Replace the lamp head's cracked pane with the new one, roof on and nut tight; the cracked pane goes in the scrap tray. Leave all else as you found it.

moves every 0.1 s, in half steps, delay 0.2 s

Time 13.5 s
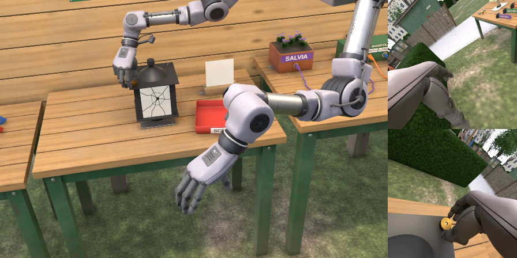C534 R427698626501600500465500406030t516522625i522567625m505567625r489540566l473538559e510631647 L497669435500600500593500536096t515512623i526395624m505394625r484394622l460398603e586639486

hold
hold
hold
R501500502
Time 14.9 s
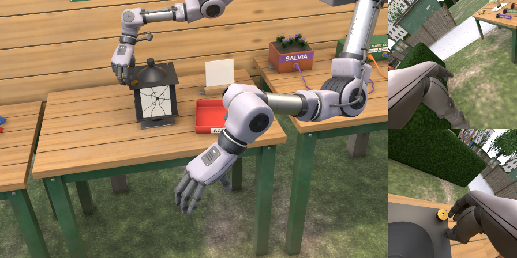C534 R427697631500600500465500406026t515526625i522567625m505567625r489540566l473538559e510630650 L497669435500600500593500536096t515512623i526395624m505394625r484394622l460398603e586639486

R573506490
R544506479i500494499m500493498
R504504467i500499500m500491498
R461498473m500497499
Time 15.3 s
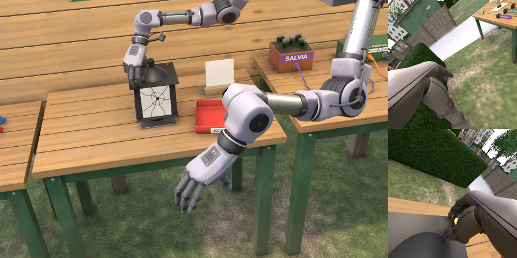C534 R440697629500600500465500406029t515526625i522568625m505572626r489540566l473538559e524639657 L497669435500600500593500536096t515512623i526395624m505394625r484394622l460398603e586639486

R440498497m500499500
R429498509m500501500
R432496510
R462496519t496507499
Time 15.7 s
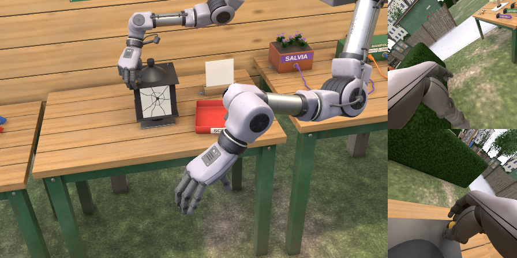C534 R433698626501600500465500406030t519522625i522567625m505566625r489540566l473538559e519637651 L498669435500600500593500536096t515512623i526395624m505394625r484394622l460398603e586639486

R503500535
R542504532t500501499
R559500507t501500500
R570502489
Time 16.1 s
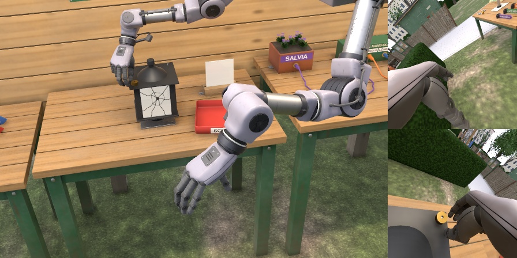C534 R427697631500600500465500406026t514527625i522567625m505567625r489540566l473538559e510630649 L497669435500600500593500536096t515512623i526395624m505394625r484394622l460398603e586639486

R572506488i499493498
R544506479i500495499
R502504468i500499500m500491498
R459498474m500497500
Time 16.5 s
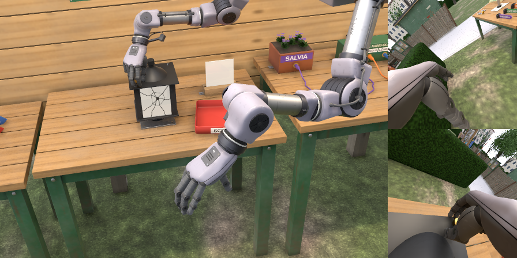C534 R440697629500600500465500406028t515526625i522567625m505571626r489540566l473538559e524639657 L497669435500600500593500536096t515512623i526395624m505394625r484394622l460398603e586639486

R440498497i500501500m500499500
R429498509m500501500
R432498510t497502499m500501500
R458494520t496507499
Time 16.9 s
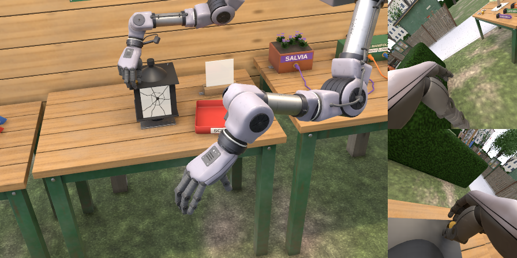C534 R433698626501600500465500406029t519522625i522567625m505566625r489540566l473538559e519637651 L498669435500600500593500536096t515512623i526395624m505394625r484394622l460398603e586639486

R503498535
R544504530t500501500
R561502507
R570502489
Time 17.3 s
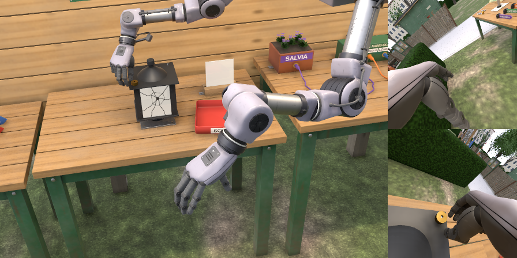C534 R426697630500600500465500406025t515527624i522567625m505567625r489540566l473538559e510630649 L497669435500600500593500536096t515512623i526395624m505394625r484394622l460398603e586639486

R572506488i499493499
R542504480
R498502469i500499500m500493498
R459498474m500498500
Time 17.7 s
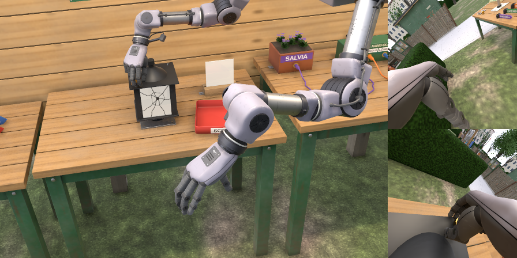C534 R441698629500600500465500406027t515527624i522567625m505570626r489540566l473538559e525640657 L498669435500600500593500536096t515512623i526395624m505394625r484394622l460398603e586639486

R439500495
R429498509m500501500
R432496510m500501500
R464498518t499507499
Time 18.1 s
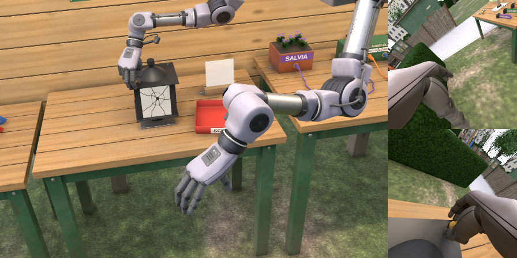C534 R432698626501600500465500406030t517522625i522567625m505567625r489540566l473538559e519637651 L497669435500600500593500536096t515512623i526395624m505394625r484394622l460398603e586639486

R506500536
R542504532t500501500
R559502507t500499500
R570502489t500499500
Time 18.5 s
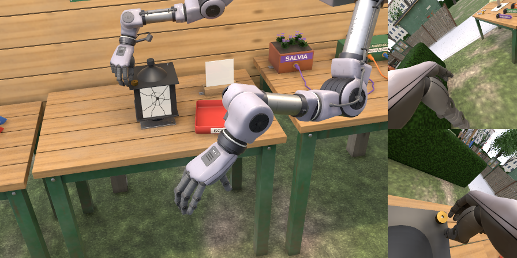C534 R427697631500600500465500406025t515527624i522567625m505567625r489540566l473538559e510630649 L497669435500600500593500536096t515512623i526395624m505394625r484394622l460398603e586639486

R570504489
R540504480i500496499m500493498
R501502470i500499500m500492498
R468498479m500498500
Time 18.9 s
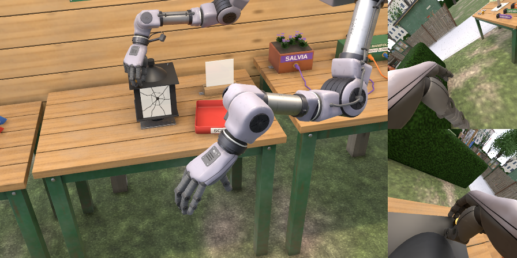C534 R439697629500600500465500406029t515526624i522568625m505573626r489540566l473538559e525640657 L497669435500600500593500536096t515512623i526395624m505394625r484394622l460398603e586639486

R456500508i500501500
R467500520
R482498510m500501500
R496500501
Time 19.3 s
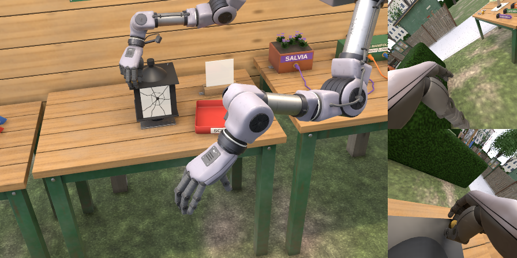C534 R434698627500600500465500406026t515526624i522567625m505567625r489540566l473538559e520638653 L497669435500600500593500536096t515512623i526395624m505394625r484394622l460398603e586639486

hold
hold
R499498498t500502500i500499500m500498500
Rt500505500i500496500m500495500
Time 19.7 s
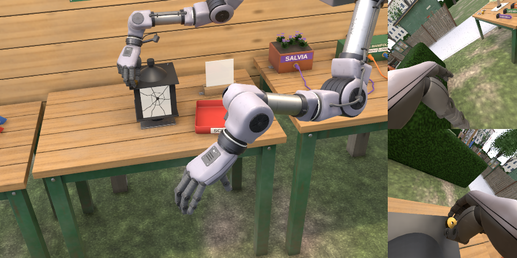C534 R433697628500600500465500406026t515526624i522567625m505568625r489540566l473538559e518636652 L497669435500600500593500536096t515512623i526395624m505394625r484394622l460398603e586639486

R499498498
Rt500499500i500496500m500498500
Rt500499499i500498500m500500499
Rt501509498m500496498
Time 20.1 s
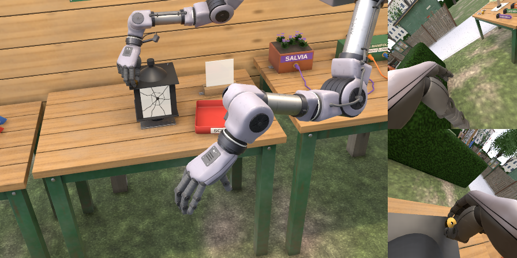C534 R433697627500600500465500406023t515527625i522565625m505565626r489540566l473538559e518636652 L497669435500600500593500536096t515512623i526395624m505394625r484394622l460398603e586639486

Rt501517496i500497499m500493498r500500497l500500498
Rt502521495i500494498m500491497
Rt501519495i499493498r500500497l500500497
R499500498m500490496r500500497
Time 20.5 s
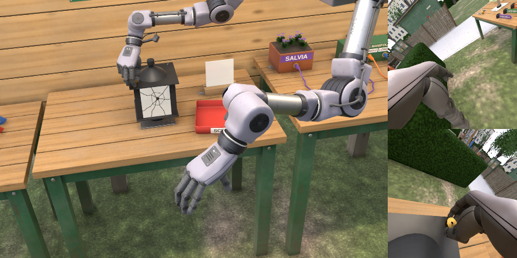C534 R433697627500600500465500406021t515528624i522564625m505565625r489540564l473538558e518636652 L497669435500600500593500536096t515512623i526395624m505394625r484394622l460398603e586639486

Rt501517495l500500498
Rr500500497l500500498
R499496498
R499482498r500501497l500501498
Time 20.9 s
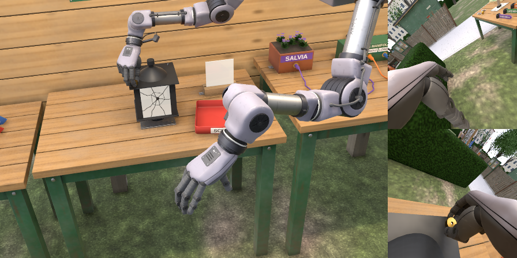C534 R433697627500600500465500406020t515529624i522564625m505564625r489540561l473538555e518636652 L497669435500600500593500536096t515512623i526395624m505394625r484394622l460398603e586639486

R501470496
R508474487500508500500r500501498l500501498
R520488470500520500500
R538514449500534500500r500501498l500501498
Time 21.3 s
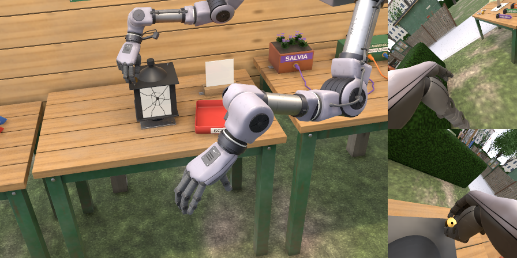C534 R433694627500600500465500406020t515529624i522564625m505564625r488541558l473539553e519637653 L497669435500600500593500536096t515512623i526395624m505394625r484394622l460398603e586639486

R551532432500548500500
R558548428500554500500
R555560433500552500500
R553576444500550500500
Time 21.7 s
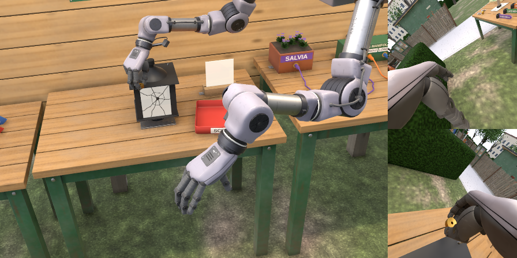C534 R440695617500600500444500417020t515529624i522564625m505564625r488542556l472540551e531645649 L497669435500600500593500536096t515512623i526395624m505394625r484394622l460398603e586639486

R550586456500548500500
R543596471500544500500
R537604483501540502500
R531606498501538502500
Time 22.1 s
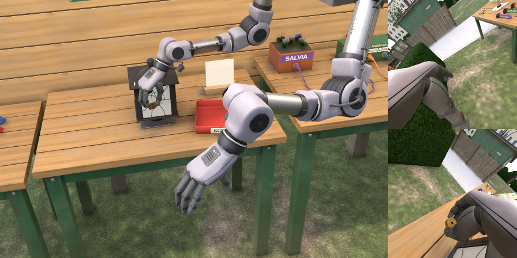C534 R453713604501600499415500447020t515529624i522564625m505564625r488542556l472540551e549653635 L497669435500600500593500536096t515512623i526395624m505394625r484394622l460398603e586639486

R525608511502536499500
R517604520502532499500
R508594525501526502500
R504572520501518502500
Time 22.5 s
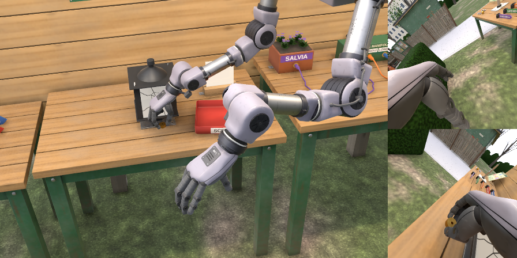C534 R459735604501600500404501472020t515529624i522564625m505564625r488542556l472540551e554653627 L497669435500600500593500536096t515512623i526395624m505394625r484394622l460398603e586639486

R502546512
R500528506500504500500
R499518504
R499508503
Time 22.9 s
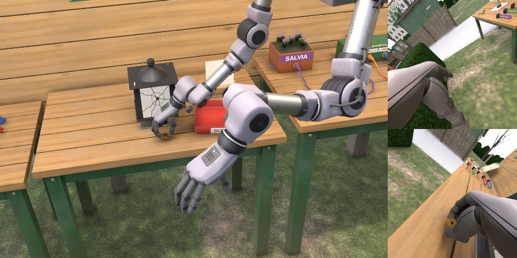C534 R460748607500600500402500482020t515529624i522564625m505564625r488542556l472540551e546651625 L497669435500600500593500536096t515512623i526395624m505394625r484394622l460398603e586639486

hold
R500500500
hold
hold
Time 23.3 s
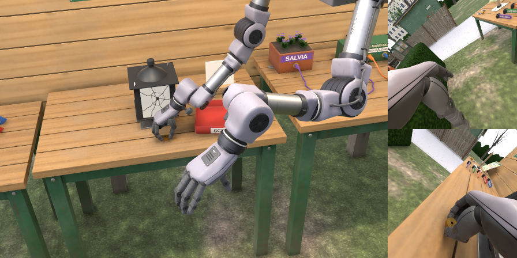C534 R460751607500600500401500483020t515529624i522564625m505564625r488542556l472540551e543651624 L497669435500600500593500536096t515512623i526395624m505394625r484394622l460398603e586639486

Rt501513496i500495498m500493497
R500498500t500504499i500498499m500497499
Rt500499500i500501500m500501500
R500496500
R498480501i500501500m500501500
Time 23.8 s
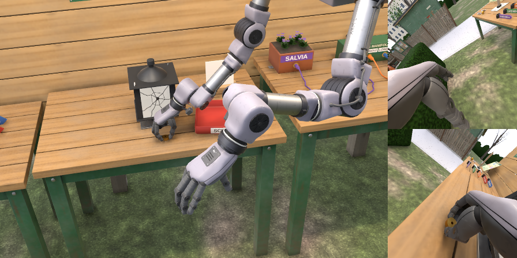C534 R460751607500600500401500483021t515528624i522564625m505565625r488542556l472540551e544651625 L497669435500600500593500536096t515512623i526395624m505394625r484394622l460398603e586639486

R497460499t500499500i500501500m500501500
R491434492500504500500t500497500i500503500m500503500
R481412487500508500500t500493499i501506500m500506499r500499503l500499502
R472400486500508500500t500491499i501509500m500509499r500499505l500499504
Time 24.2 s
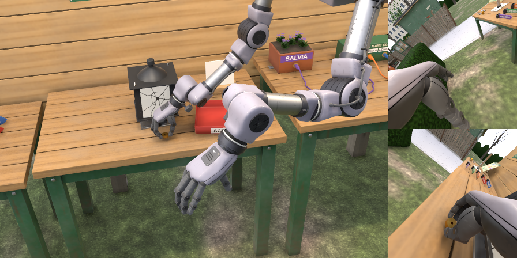C534 R459746607500600500401500483024t515527625i522565625m505567626r488542556l472540551e548652625 L497669435500600500593500536096t515512623i526395624m505394625r484394622l460398603e586639486

R466400488502508499500t500490500i501511500m500510500r500500506l501498505
R465398497502510499500r500499506l500499505
R467398507500510500500r500499505l500499504
R469400521500508500500i500502500r500499504l500500503
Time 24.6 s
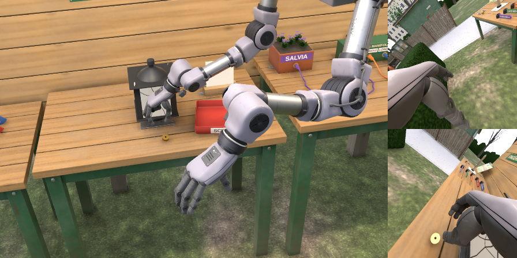C534 R454726605500600500401500489042t515518624i523574625m505575625r488541560l473538555e554653625 L497669435500600500593500536096t515512623i526395624m505394625r484394622l460398603e586639486

R471402533500508500500m500501500
R475406546499508498500
R483414556499508498500
R489422569500508500500
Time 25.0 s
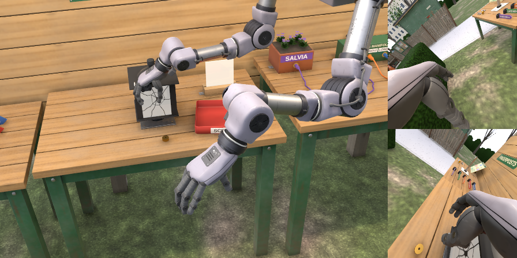C534 R448705609499600500400499496050t515514624i523579625m505579625r489540566l473538559e552653627 L497669435500600500593500536096t515512623i526395624m505394625r484394622l460398603e586639486

R495430578500508500500
R499440585502508499500
R503446592502508499500
R507456597500508500500
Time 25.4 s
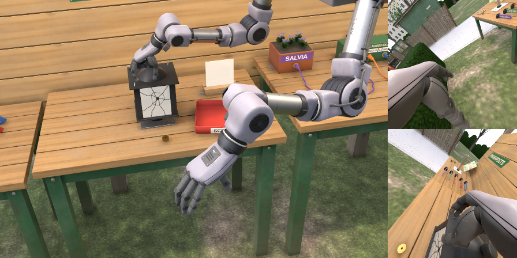C534 R445688623500600499400500502050t515514624i523579625m505579625r489540566l473538559e548653639 L497669435500600500593500536096t515512623i526395624m505394625r484394622l460398603e586639486

R511466595499506498500
R510480575499506498500
R508490548500504500500
R506498523
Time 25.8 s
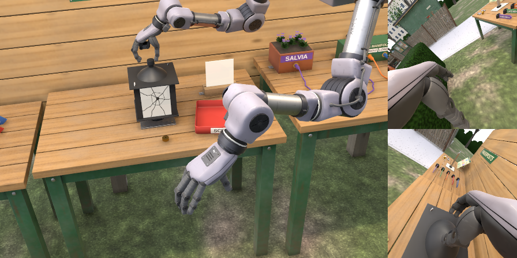C534 R447678643500600500400500507050t515514624i523579625m505579625r489540566l473538559e548648662 L497669435500600500593500535096t515512623i526395624m505394625r484394622l460398603e586639486

hold
hold
hold
hold
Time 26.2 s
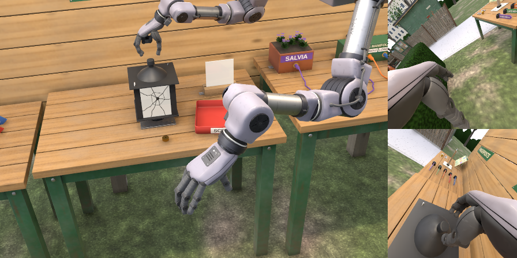C534 R448677650500600500400500509050t515514624i523579625m505579625r489540566l473538559e549645671 L497669435500600500593500536096t515512623i526395624m505394625r484394622l460398603e586639486

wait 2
R500510500t500504500i500497500m500496500
R501522502t500505500i500495500m500495500
R501534502t500505500m500495500
R501540502t500505500i500495500m500495500
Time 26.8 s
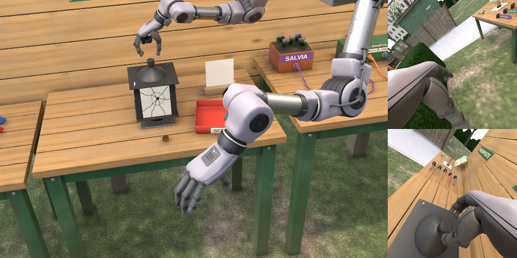C534 R448677649500600500400500509050t515514624i523579625m505579625r489540566l473538559e549645671 L497669435500600500593500536096t515512623i526395624m505394625r484394622l460398603e586639486

R500534500t500504500i500495500m500495500
R502526499t500504500m500495500
R500514500t500504500i500496500m500495500
Rt500505500i500496500m500495500
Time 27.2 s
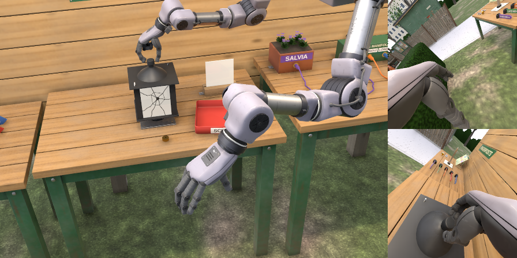C534 R448685650500600500400500509037t515521625i523572625m505572625r489540566l473538559e551646668 L497669435500600500593500536096t515512623i526395624m505394625r484394622l460398603e586639486

Rt500505500i500496500m500495500
Rt500505500i500496500m500495500
Rt500500499i500495500m500495500
Rt500502500i500499500m500499500
